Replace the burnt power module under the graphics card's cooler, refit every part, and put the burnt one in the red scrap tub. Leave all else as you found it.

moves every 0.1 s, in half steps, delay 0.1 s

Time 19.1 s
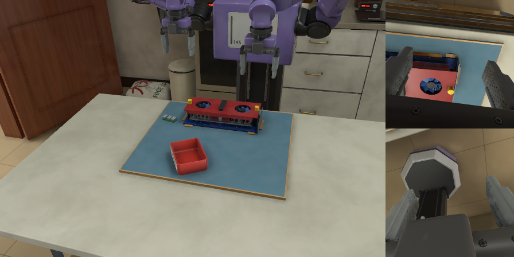C533 R482612553500600500407500536094e438564624 L550618512500600500593500464094e627538534

hold
B505500502
B518500509
B535501517
B547501523
L499506488 B549501522
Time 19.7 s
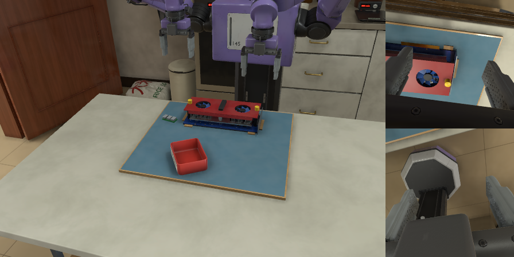C533 R481611544500600499406500533094e435564616 L551618504500600499594500467094e627538530

B542501518
L501496506 B526500512
hold
hold
hold
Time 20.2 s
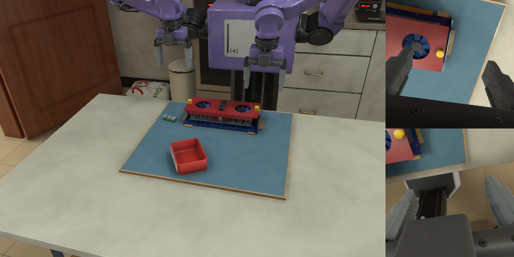C533 R480612525500600500404500529094e430564592 L550619488500600500596500471094e626538517

hold
hold
hold
hold
hold
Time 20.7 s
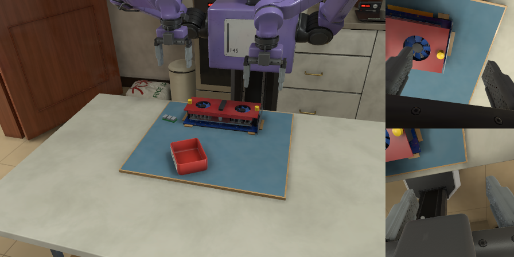C533 R480612525500600500404500529094e430564593 L550618489500600500596500471094e626538517

R503504493500486500500 L492502501498510500500
R509510484500470500460 L480506502494524503460
R517520469500440500460 L458510503487548506460
R527528457500412500460 L436512507481572509460
R533536445500390500476e508510428 L419516510478590514481e481530461
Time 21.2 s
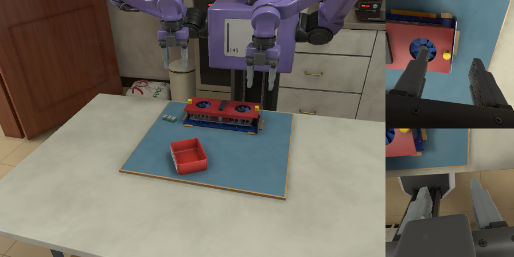C533 R481613523500600500401500513054e430564591 L547619490498600497591500458054e625539516

R536540437500376500500e508516417 L407518512479602518500e483540450
R537544435500372500500e509526415 L401520515482608524500e488554441
R537544435500370500500e512528417 L400518518483610527500e489562439
R538544436500370498500e514532418 L398516520487610529500e490572435
R536540439498376498500e515536424 L401516524489610530500e488582433
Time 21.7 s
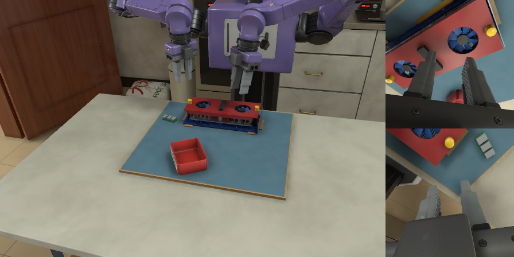C533 R487621512500600501421500438030e432566576 L530623492481598491545500411036e621546508

R531534448498396498500e514532439 L403516523493608532500e482592432
R524526461498422500500e510526454 L408516522497602531500e477596437
R514516477498452500500 L424512519501584526500e477586449
L446510516502562520500
L468506512502538512500
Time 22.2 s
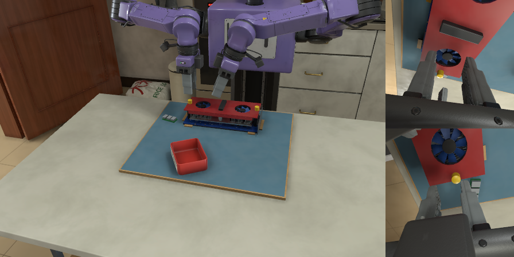C533 R492626503500600500468500405030e435572565 L513625496462592507482500402036e617562496

hold
hold
hold
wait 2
R497510492 L499514494500498500500
R494520487502500500500 L498530488
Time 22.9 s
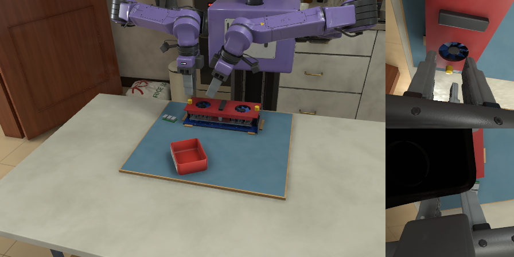C533 R492627503500600499470499405030e435572564 L510626498460591512470500405036e615567493

R493538485 L498546486
R494548487 L498554488
R497548492 L499550494
R500538498 L500542498
R500524500 L500534502
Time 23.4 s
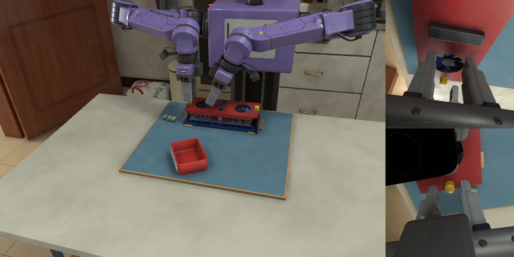C533 R491633501500600501470501405030e435575562 L509633496460591512471500404036e614570492

L500528502
L500530502
Le499518494
L500530502502500498500
R499502496500500500470
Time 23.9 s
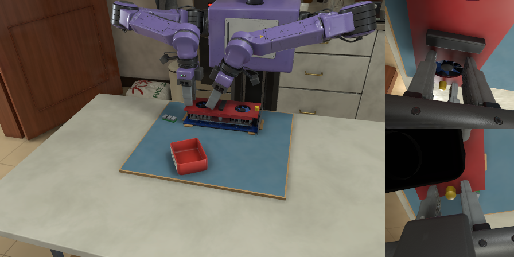C533 R492636501500600500470500405030e435576562 L509635496459590512471499404036e614571492

hold
hold
R500500498
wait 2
R500492498
R500482498
R500470498
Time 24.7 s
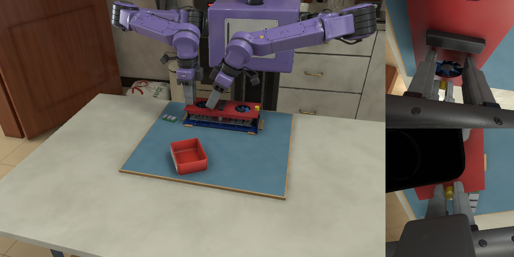C533 R492636501500600500470500405013e435576562 L509635496459590512471500404036e615572491

R500458498
R500450498e503486504
R497464496e503488504
R497478496e500496502
Re500496502
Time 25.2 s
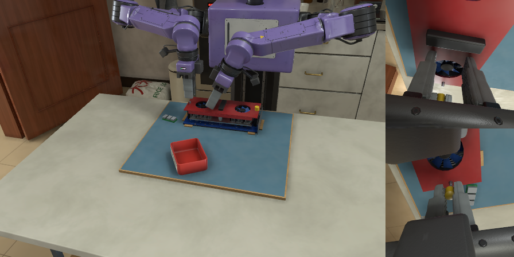C533 R492629501500600500470500405013e435574563 L509635496458590512471499404036e615572491

hold
hold
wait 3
R497502494
R497504492
hold
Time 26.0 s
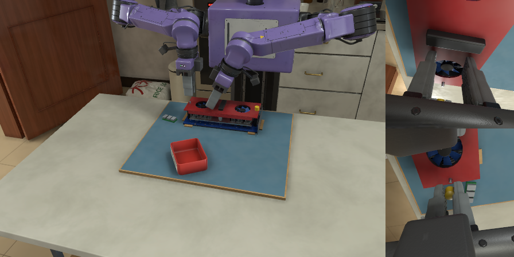C533 R492628501500600500470500405013e435573563 L509635496458590512471499404036e615572491

hold
R497502496
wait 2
R488502510 L500510500
R476504525 L500492500
R461520545 L506472499499500496500
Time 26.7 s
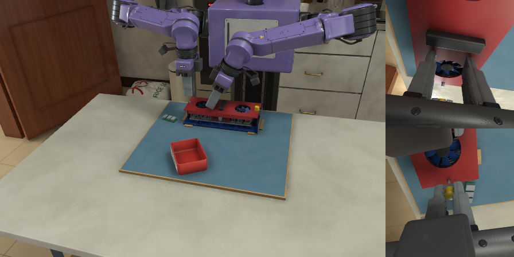C533 R491628501500600500470500405013e435573563 L509635496459590512471500404036e615572491

R450538560 L514452498499500494494
R445568571 L537444489496500489500
R446590573 L562452483495500481500
R456598559 L594470471490500469500e536462520
R470592540 L621488462489500459500e542464521
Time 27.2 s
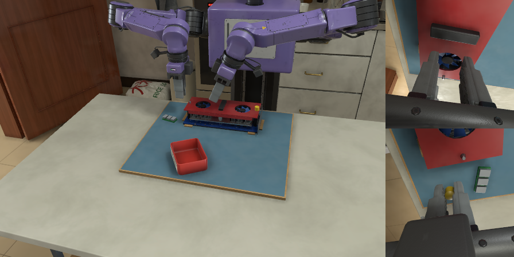C533 R482636511500600500470500405013e428579575 L513628495463592511471500404030e617567494

R485572521 L642500455485500452500e547466522
R494552511 L652506453485500450500e545466525
R499530504 L633508458486500456500e536472522
L604506467490500465500e527478517
L564504481494500477500e514486510
